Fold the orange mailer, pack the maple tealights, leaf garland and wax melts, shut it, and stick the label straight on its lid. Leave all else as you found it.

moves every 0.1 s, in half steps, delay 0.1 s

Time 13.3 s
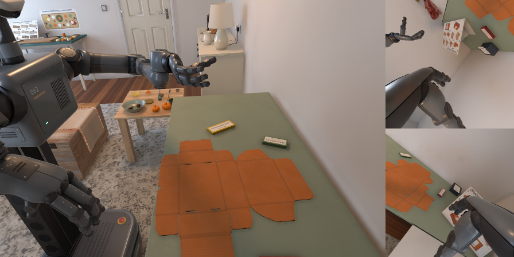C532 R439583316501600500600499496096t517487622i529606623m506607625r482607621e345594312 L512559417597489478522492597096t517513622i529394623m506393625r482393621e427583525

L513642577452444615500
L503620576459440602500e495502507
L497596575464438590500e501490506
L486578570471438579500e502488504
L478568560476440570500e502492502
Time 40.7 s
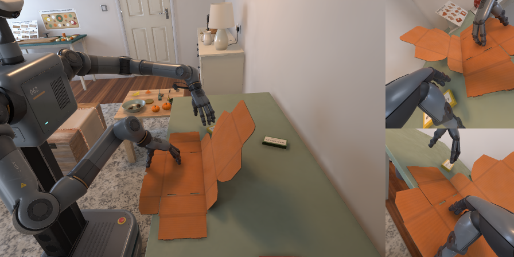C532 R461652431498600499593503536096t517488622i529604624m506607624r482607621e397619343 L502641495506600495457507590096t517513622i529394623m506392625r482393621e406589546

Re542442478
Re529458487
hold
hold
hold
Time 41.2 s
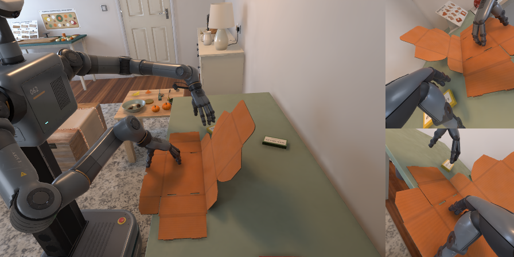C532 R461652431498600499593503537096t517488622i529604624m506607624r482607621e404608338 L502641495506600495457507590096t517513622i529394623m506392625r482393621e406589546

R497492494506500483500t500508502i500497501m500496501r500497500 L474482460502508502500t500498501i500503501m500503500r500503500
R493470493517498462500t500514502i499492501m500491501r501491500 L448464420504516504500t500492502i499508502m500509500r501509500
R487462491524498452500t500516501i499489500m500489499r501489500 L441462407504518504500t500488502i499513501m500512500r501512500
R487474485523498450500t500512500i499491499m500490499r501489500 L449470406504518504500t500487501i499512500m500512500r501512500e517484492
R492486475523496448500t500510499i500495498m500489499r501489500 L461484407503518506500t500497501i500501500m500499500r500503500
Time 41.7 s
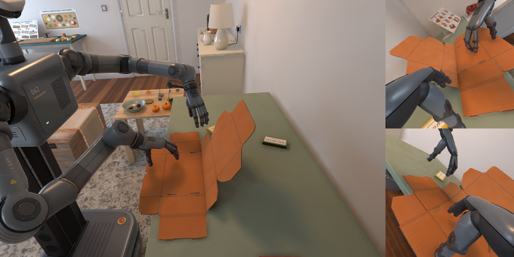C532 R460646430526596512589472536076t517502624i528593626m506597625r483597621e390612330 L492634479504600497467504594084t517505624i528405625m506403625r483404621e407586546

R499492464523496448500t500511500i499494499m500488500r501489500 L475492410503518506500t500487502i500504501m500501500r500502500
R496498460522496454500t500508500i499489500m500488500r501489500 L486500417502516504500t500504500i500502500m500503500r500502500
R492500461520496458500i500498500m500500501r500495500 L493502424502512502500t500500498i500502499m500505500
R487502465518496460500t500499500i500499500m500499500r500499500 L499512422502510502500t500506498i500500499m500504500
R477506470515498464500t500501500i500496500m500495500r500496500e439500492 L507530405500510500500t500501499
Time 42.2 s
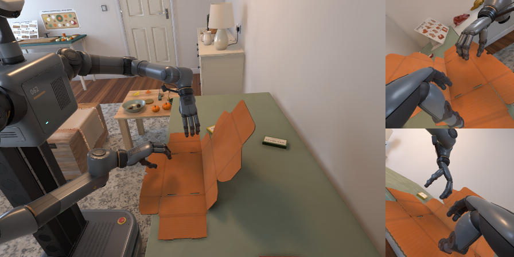C532 R460643421560575528569434530053t517514624i527583625m506583625r484583621e368616325 L487632458500600500480500598075t517499625i528409625m506407625r483408621e415588538

R457516474511498471500i500495500m500495500e466476475 L512546396500510500500i500501500m500501500
R425526475508496483500i500495500m500495500r500496500e461462468 L513554406502508500500t501487501i499508501m500504500
R414542480t500508499i500496499 L509556429502506500500t500498500i500499500m500499500
R445562491t500499500i500499500 L502554456500504498500t500495500i500502500m500501500
R480568500t500499500i500499500 L502554476t500505499i500496500m500498500
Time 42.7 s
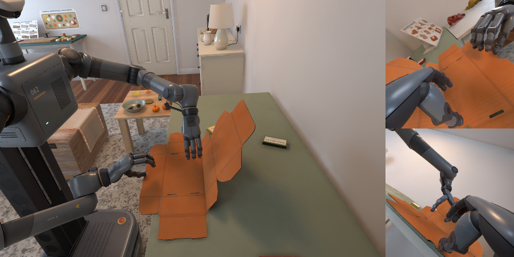C532 R446647414573558535553419524047t517516623i526579624m506579625r485579621e354612321 L489644434499600502488498599065t517493625i527413625m506410625r483409621e426595520

R496542504 L503558488t500503499i500498500
R510514503 L503552494
R534500499 L500528498
R546486500 Li500498500
R538452500
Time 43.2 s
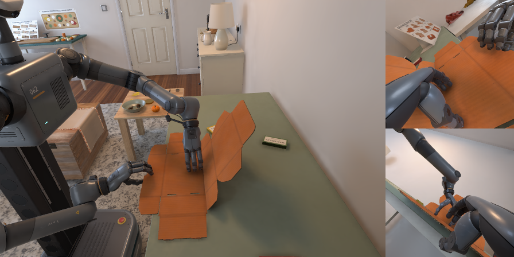C532 R446655414574558535553418524047t517515623i526578624m506579625r485579621e357614323 L489653430501600500489500599072t517498623i528410625m506409624r483409621e425599515

R526426500 Li500498500m500498501
R530420497 L498524502i500497500
R546430500498502504500
R566450502497508508500t499507500 Lm500497500
R580472501497514508500t499510500e533536533 Li500497499
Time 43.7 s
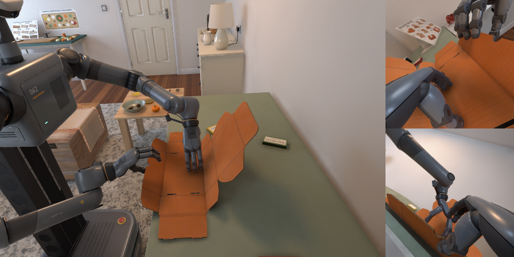C532 R456638415572560535554420525054t518508624i526578624m506579625r485579621e358613322 L490653429501600500489500599072t517498623i527410625m506409625r483409621e425599515

R584496498496526504500t499512500e548542544 L498526502i500496499
R580522493498538498500t499513499e544550558 Le504492500
R567548488501542492500t499513499e528552568 Lt499499501i500498500
R551554487501534488500
R528536493499518492500 Lm500497502
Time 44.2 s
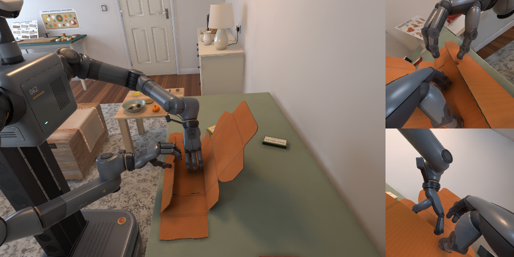C532 R476638413578561514560421510045t517517623i526578624m506579625r485579621e367626336 L490653429501600501488500599074t517498623i528407624m506409624r483409621e426598515

R514522497500506498500t499500500 Li500501501
Rt499496501 Li500503501m500500501
Rt499493502 Lt502494501i500506501m500502501
R510508497499496506500t499491502 Lt503488500i499510500m500504500
R504490498494486525500t499489502 Lt503480500i499514500m500506500
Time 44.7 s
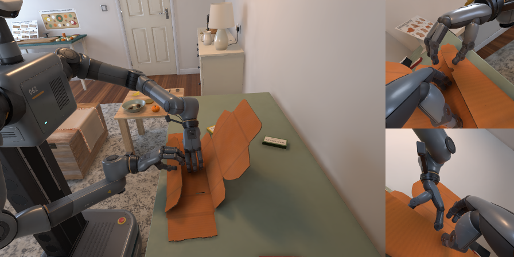C532 R478640412581559508558419504037t517525622i526578624m506579625r485579621e367629340 L490653429502600501488500599074t514498624i528407625m506409624r483409621e426598515

R496474500492478541500t499488501 Lt503479499m500506500
R478472504491480549500t499489501 Lt503484499i499509500m500504500
R460484504489486555500t500493500 Lt502493499i500504500m500499500
R471486487485488560500 Lt501501500i500501500m500497500
R495474464481488560500t501499500 Lt501505500i500500501
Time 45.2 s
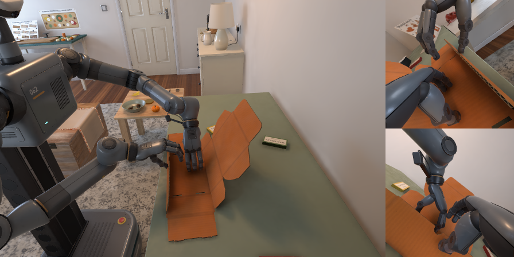C532 R472635412552584513582446519051t516511624i526578624m506578625r485579621e374620330 L490653429501600501489499599057t516487624i527413625m506414624r483409621e426598515

R513468441481484556500t501502500 Lt501506501i500499501m500497501
R518472418481476550500t501504500 Lt501507500i500498500
R513482406484464542500t500505500 Lt501507500m500498500
R499496404487450529500e484402455 Li500497500
R487506409490440519500t500495500i501507500m500507500r499506500e471420465 L491512511504498496500t501508500
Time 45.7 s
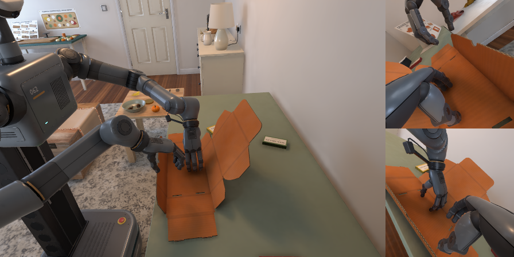C532 R472628394506600501590494544049t517513624i526578624m506578625r485579621e387592316 L490653429501600501489500599060t516488624i527413625m506411624r483409621e426598515

R478512414493436513500t500489500i501512500m500512500r499512500e467434473 L474486521505494486500i500496500
R470512414497436508500t500489500i501512500m500512500 L445472509506492475500i500499500m500501500r500501500
R458514412498434504500 L410476478505492471500t500503500i500499500m500499500r500499500
R452516412500434502500i500502500 L402502463504494478500r500499500
R450522416502434502500 L433534472501496488500
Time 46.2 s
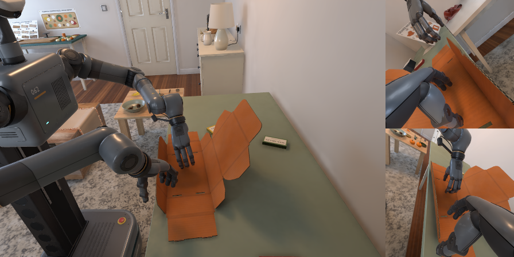C532 R462630368498600493543507590072t517503624i528591625m506591625r483591621e375574308 L476649428519598505483498598071t517497624i528409625m506409624r483409621e418601527

R455528428502434502500 L469544487
R465534445500434502500 L490528497
R471552471500448504500
R476582498500472504500 Li500499500
R484588520 Li500499500
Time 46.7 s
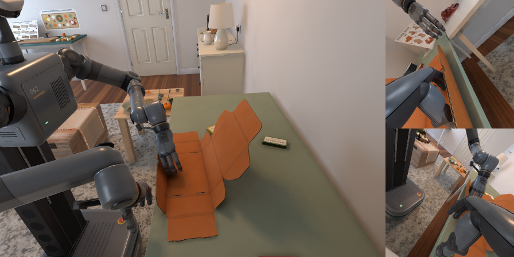C532 R452637354501600494491506599072t517502624i528591625m506592625r483591621e374577308 L470653426523597504481501598073t517498624i528409625m506409624r483408621e415604527

R495556531498500500500
R521524530
R558508519
R583504510 Li500499500
R590504516
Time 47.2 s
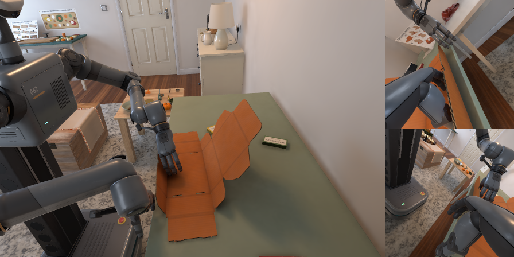C532 R456649360501600494488506599072t517502624i528591625m506592625r483591621e380587312 L470653426523597504480501598073t517498624i528409625m506409624r483408621e415605527

R589504528
R582502541r500501499
R571502554 Li500498500
R558504567e560500545
R537504575
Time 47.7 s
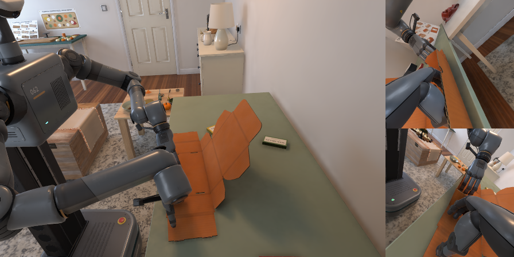C532 R480650371500600494488506599072t517502624i528591625m506591625r483592621e404594328 L470653426523597503481501598073t517498624i528409625m506409624r483408621e415605527

R510502581
R479502574r500500501
R452502547i500501500
R450504521 Li500498500
R472504507i500502500
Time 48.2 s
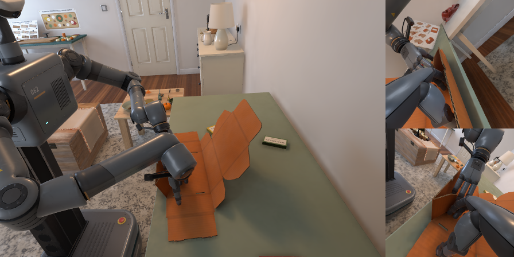C532 R476649389501600493488507599072t517502624i528590625m506592625r483592621e403596328 L470653426523597503481501598073t517498624i528409625m506409624r483408621e415605527

hold
hold
hold
R504498498500502500500i500502500
R528468493500514500500
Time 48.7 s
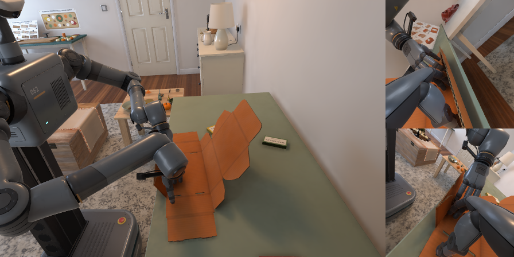C532 R474649389501600494488506599072t517502624i528591625m506592625r483592621e402596328 L470653426523597503481501598073t517498624i528408624m506409624r483408621e415605527

R549434489500524500500
R543414486500530500500
R530416477500532500500i500499500 Li500499501
R532452453500532500500
R543490428500530500500
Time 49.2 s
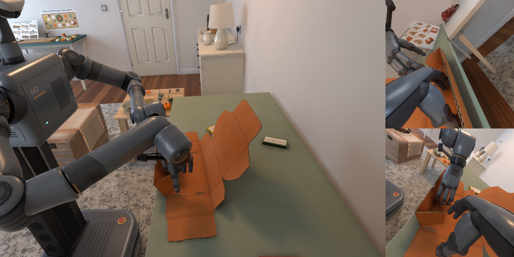C532 R483630385500600494513506599073t517502624i528592625m506592625r483592621e404589325 L470653426523597503481501598073t517498624i528408625m506409624r483408621e415605527

R558512408500530500500e501482494
R567516403500532500500
R575520419500534500500
R583524442500534500500 Li500498499
R591532465498536500500
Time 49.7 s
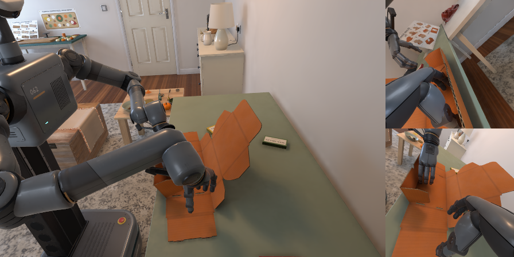C532 R498632364497600495540506592073t517502624i528591625m506592625r483592621e406587327 L470653425523597503481501598073t517498624i528409626m506409624r483408621e415605527

R593542487498536498500
R578566515498530498500
R554582537498522498500
R522564546
R492532543
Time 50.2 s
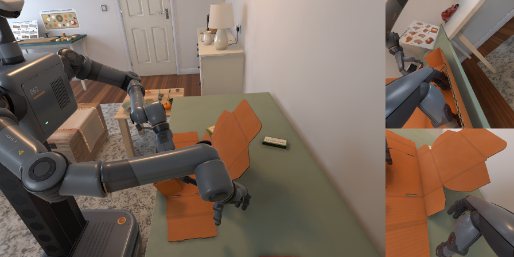C532 R519647364495600496565507576073t517502624i528591625m506592625r483592621e420591345 L470653426523597503481501598073t517498624i528408624m506409624r483408621e415605527

R458514522500490498500e463512451
R434508498500478498500
R426506487500468500500
R429508491500458502500
R438506502500452502500
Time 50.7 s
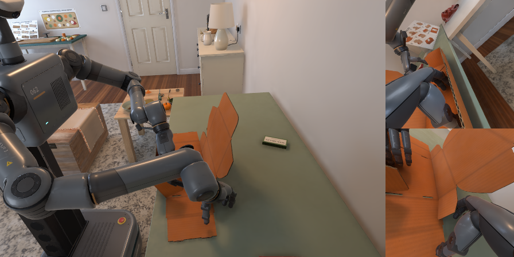C532 R507649367497600494554506584073t517502624i528592625m506592625r483592621e411594334 L470653425523597503481501598073t517498624i528409624m506409624r483408621e415605527

R445504513502448502500
R448504529502446502500 Li500499501
R454504543500452502500
R461504558500466502500
R472504569500478502500
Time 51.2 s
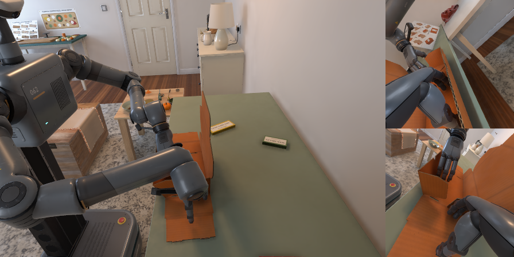C532 R491649372500600494510506599072t517502624i528591625m506591625r483592621e407595331 L470653425523597503481501598073t517498624i528409625m506409624r483408621e415605527

R495504575
R519504573e533496533
R539504553 Li500499499
R549504528500500500500r500501499
R535502511
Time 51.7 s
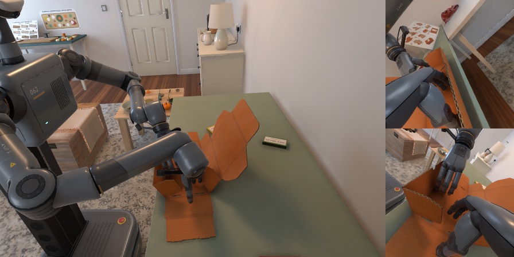C532 R492650390500600493500507600072t517502624i528591625m506592625r483591622e413596338 L470653425523597503481501598073t517498624i528409625m506409624r483408621e415605527

hold
hold
Rr500503500
Li500500501
R496504498
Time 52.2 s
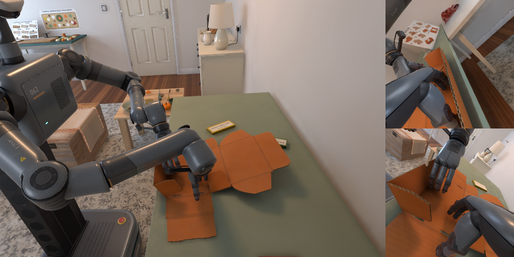C532 R496649392500600493500507600072t517502624i528591625m506592625r484590621e416595342 L470653425523597503481501598073t517498624i528408624m506409624r483408621e415605527

R471500491r500503500 Li500500501
R446496485
R439488494r500501500
R446482507r500499500 Li500501500
R471488509r500498500
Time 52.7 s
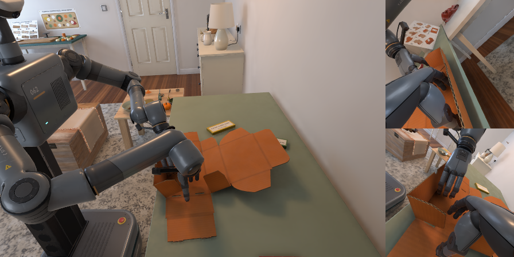C532 R486647390501600493500507600072t517502624i528591625m506592625r483593621e409596333 L470653425523597503481501598073t517498624i528409625m506409624r483408621e415605527

R492500503
hold
hold
hold
hold
